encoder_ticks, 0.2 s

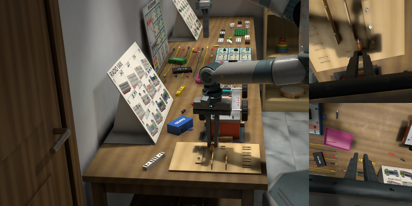R joints 118 60 -98 119 110 -98 80, 488 -324 268, 0 0 -100, 35 94 0, 16. L joints 88 46 -98 91 88 -80 -69, 652 313 25, 0 0 -100, 91 -41 0, 13. Torso joints 606. Base. Camera 1076 1739 760, -14 -92 -36, -98 18 -6
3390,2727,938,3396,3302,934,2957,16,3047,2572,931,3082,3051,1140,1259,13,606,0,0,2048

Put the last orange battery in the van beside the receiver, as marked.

3390,2727,938,3396,3302,934,2957,16,3047,2572,931,3081,3052,1139,1258,28,606,0,0,2048
